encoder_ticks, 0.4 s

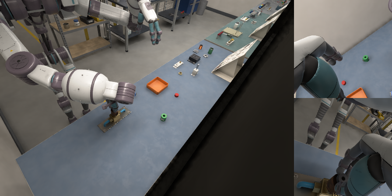R joints 93 2 -75 43 100 -112 -124, 752 65 125, -1 0 -100, -98 18 1, 17, tips 22 39 153, 34 76 155, 9 77 154. L joints 72 56 -18 115 61 -105 32, 649 381 424, 0 0 -100, -100 0 0, 119, tips 21 14 152, 30 -130 154, 6 -130 154. Torso joints 519. Camera 1213 -183 804, -43 50 -75, 68 73 9
3111,2066,1190,2534,3191,770,637,17,22,39,153,34,76,155,9,77,154,2862,2682,1846,3357,2740,850,2407,119,21,14,152,30,-130,154,6,-130,154,519

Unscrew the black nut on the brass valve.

3112,2063,1189,2531,3191,769,636,2,20,49,150,33,69,153,9,73,153,2861,2683,1847,3356,2741,850,2407,119,21,14,152,30,-130,154,6,-130,154,519
